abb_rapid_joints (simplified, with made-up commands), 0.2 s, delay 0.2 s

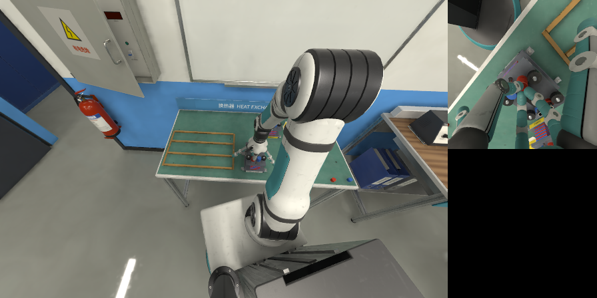R joints 20 12 136 0 32 10, 400 -121 122, 0 0 -100, 87 -50 0, 6, tips 0 -10 146, 112 -37 129, 7 8 146, -7 9 146, -110 -35 132. Torso joints 692. Base. Camera 11 166 828, 56 -16 -82, -27 -96 0
MoveAbsJ [19.7,12.3,135.6,-0.2,32.0,10.2], v10, fine, tool0;
g_MoveTo 5.5;
Set_thumb [0.0,-10.5,146.1];
Set_index [112.2,-36.7,129.5];
Set_middle [6.9,7.9,146.2];
Set_ring [-7.4,8.6,146.3];
Set_little [-109.8,-35.4,132.2];
Set_torso [692.4];
Set_base [0.0,0.0,0.0];

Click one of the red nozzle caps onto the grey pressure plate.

MoveAbsJ [19.7,13.9,135.6,-0.2,30.6,10.1], v40, fine, tool0;
g_MoveTo 6.0;
Set_thumb [0.0,-11.1,146.1];
Set_index [112.8,-36.9,128.9];
Set_middle [5.9,8.1,146.3];
Set_ring [-6.6,9.0,146.3];
Set_little [-112.1,-36.1,129.5];
Set_base [0.0,-0.3,0.0];
